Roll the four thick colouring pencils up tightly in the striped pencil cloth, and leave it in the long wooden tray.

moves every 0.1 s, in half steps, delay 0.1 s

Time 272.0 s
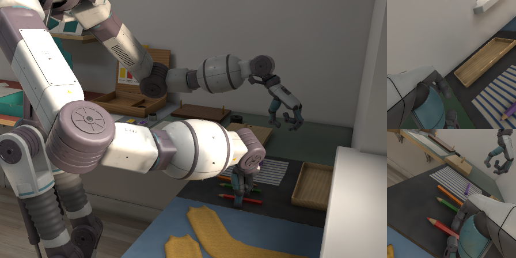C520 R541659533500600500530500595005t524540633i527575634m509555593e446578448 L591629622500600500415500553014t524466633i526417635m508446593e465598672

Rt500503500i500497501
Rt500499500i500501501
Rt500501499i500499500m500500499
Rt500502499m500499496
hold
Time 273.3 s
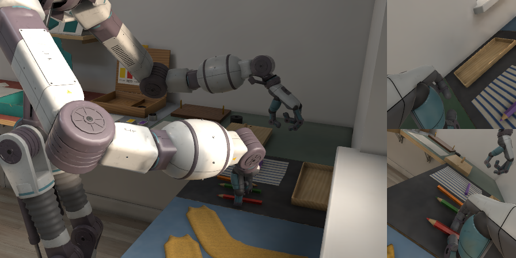C520 R541658533500600500530500595000t524543632i527572635m509554582e445577448 L591629622500600500415500553014t524466633i526417635m508446593e465598672

R502458500t500502500e503480486
R502454509502504500500
R505458520502512500500
R512472542500532502500i500497499e499512510
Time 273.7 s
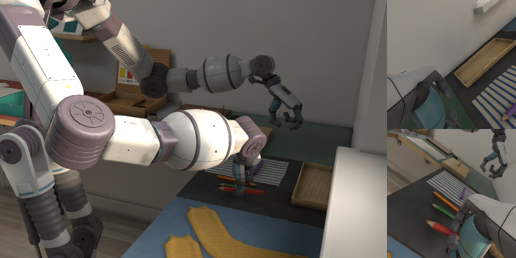C520 R541649534500600500532500595000t524543633i527572634m509555581e446574445 L591629622500600500415500553014t524466633i526417635m508446593e465598672

R521488565500552502500e501530527
R523498580500564500500
R526498585500566498500t500503499
R526500587500566498500
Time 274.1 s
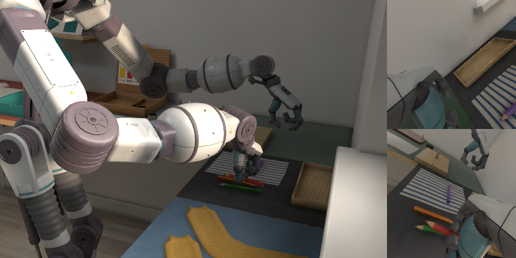C520 R546647547499600500565501576000t524543633i527571635m509555581e447578449 L591629622500600500415500553014t524466633i526417635m508446593e465598672

R528502592500570498500
R529502596499574498500
R531500599499576498500
R531500599499576498500
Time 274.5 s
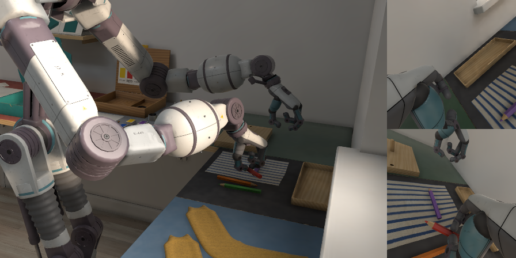C520 R551647566499600501594501534000t524543633i527572635m509555581e449592468 L591629622500600500415500553014t524466633i526417635m508446593e465598672

R531500599497576497500e529544656
R528502594496574499500e532526661
R528506587496572499500e530514660
R520516569497558497500e520504633
